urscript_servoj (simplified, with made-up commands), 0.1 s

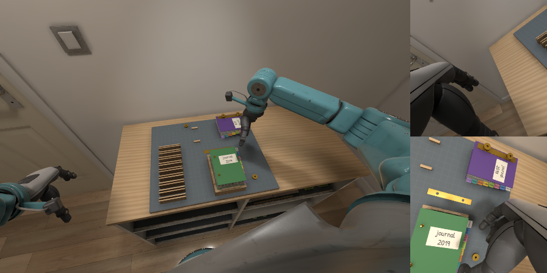R joints 46 56 -46 103 67 -97 77, 409 -301 186, -47 41 -78, 59 -52 -62, 44, tips 14 7 120, 15 88 121, 6 44 75. L joints 15 32 -14 138 21 -102 33, 400 237 235, 0 0 -100, -100 0 0, 96, tips 15 12 123, 21 -106 124, 4 -106 125. Torso joints 373. Base. Head -23 50. Camera 117 -30 664, 59 -25 -77, -39 -92 0
right: servoj([0.8025, 0.9723, -0.8019, 1.7933, 1.1715, -1.6864, 1.3414])
right: rq_move(138)
right: set_thumb([0.014, 0.007, 0.120])
right: set_index([0.015, 0.088, 0.121])
right: set_middle([0.006, 0.044, 0.075])
left: servoj([0.2641, 0.5546, -0.2430, 2.4136, 0.3678, -1.7798, 0.5716])
left: rq_move(0)
left: set_thumb([0.015, 0.012, 0.123])
left: set_index([0.021, -0.106, 0.124])
left: set_middle([0.004, -0.106, 0.125])
set_torso([0.373])
set_base([0.000, 0.000, 0.0000])
set_head([-0.4050, 0.8799])

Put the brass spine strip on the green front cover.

right: servoj([0.8458, 0.9358, -0.8547, 1.8017, 1.0867, -1.6567, 1.1081])
right: rq_move(139)
right: set_thumb([0.013, 0.006, 0.120])
right: set_index([0.015, 0.087, 0.121])
left: servoj([0.2637, 0.5547, -0.2421, 2.4135, 0.3686, -1.7792, 0.5715])
set_base([0.000, 0.000, -0.0001])
set_head([-0.4035, 0.8803])
